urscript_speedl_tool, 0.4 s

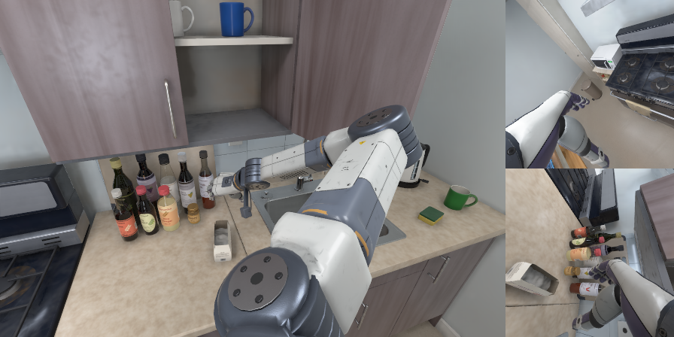R -87 503 677, 3 82 57, -99 -5 12, 86, tips 15 -4 124, 21 98 125, 4 97 125, -13 97 122, -28 95 107. L -568 67 -197, 0 100 0, 98 0 -20, 96, tips 15 12 123, 21 -106 124, 4 -106 125, -13 -107 122, -28 -104 102. Base. Head -78 30. Camera 755, 0 50 87, 100 0 0

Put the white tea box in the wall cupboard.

speedl(in_tool([0.099, 0.045, 0.161, -0.30, 0.07, -0.43]), a=5) # right
rq_move(22) # right
set_thumb([0.000, 0.000, 0.000]) # right
set_index([0.000, 0.000, 0.000]) # right
set_middle([0.000, 0.000, 0.000]) # right
set_ring([0.000, 0.000, 0.000]) # right
set_little([0.000, 0.000, 0.000]) # right
speedl(in_tool([0.000, 0.000, 0.000, 0.00, 0.00, 0.00]), a=5) # left
rq_move(0) # left
set_thumb([0.000, 0.000, 0.000]) # left
set_index([0.000, 0.000, 0.000]) # left
set_middle([0.000, 0.000, 0.000]) # left
set_ring([0.000, 0.000, 0.000]) # left
set_little([0.000, 0.000, 0.000]) # left
set_base([0.000, 0.000, 0.000])
set_head([0.00, 0.00])
